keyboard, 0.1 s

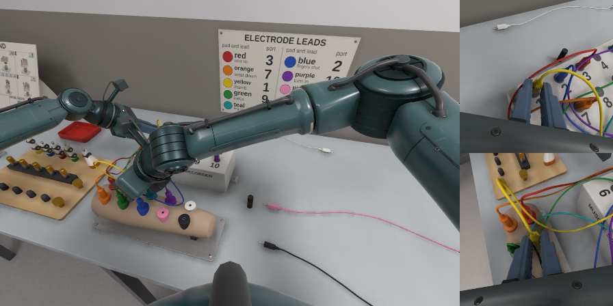R -219 355 297, -63 72 29, 42 1 91, 13. L -223 367 511, 63 65 43, 57 -1 -82, 13. Base. Head 0 42. Camera 483, 0 67 74, 100 0 0

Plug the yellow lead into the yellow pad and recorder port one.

R> f5 x13 L> f6 s1 x13
